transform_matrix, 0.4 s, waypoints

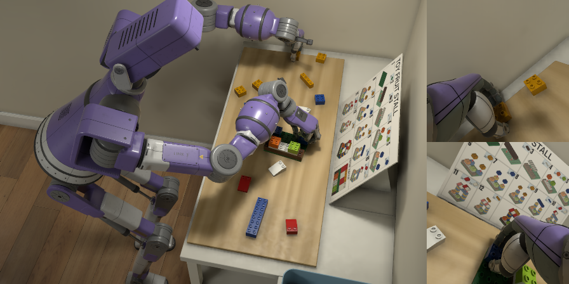R 609 90 42, 2 1 -100, 96 -27 2, 25, tips 14 26 124, 23 67 125, 6 67 125, -10 43 55. L 575 493 32, 0 0 -100, -24 -97 0, 46, tips 15 -16 125, 23 -77 125, 6 -77 125, -10 -41 66. Base. Camera 507 -1076 1498, -10 61 -79, 99 10 -5
right matrix: 0.274 0.962 0.020 0.609 0.962 -0.274 0.011 0.090 0.016 0.016 -1.000 0.042; gripper: 0.025; thumb: 0.014 0.026 0.124; index: 0.023 0.067 0.125; middle: 0.006 0.067 0.125; ring: -0.010 0.043 0.055
left matrix: 0.970 -0.243 0.000 0.575 -0.243 -0.970 0.001 0.493 0.000 -0.001 -1.000 0.032; gripper: 0.046; thumb: 0.015 -0.016 0.125; index: 0.023 -0.077 0.125; middle: 0.006 -0.077 0.125; ring: -0.010 -0.041 0.066
base: 0.000 0.000 0.000

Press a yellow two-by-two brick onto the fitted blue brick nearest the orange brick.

right matrix: 0.282 0.959 0.020 0.611 0.959 -0.282 0.010 0.088 0.015 0.016 -1.000 0.040; gripper: 0.011; thumb: 0.019 0.060 0.111; index: 0.022 0.050 0.120; middle: 0.005 0.050 0.118; ring: -0.010 0.043 0.056
left matrix: 0.969 -0.247 0.001 0.576 -0.247 -0.969 -0.007 0.493 0.002 0.006 -1.000 0.031; gripper: 0.022; thumb: 0.015 -0.029 0.125; index: 0.023 -0.064 0.125; middle: 0.006 -0.065 0.125
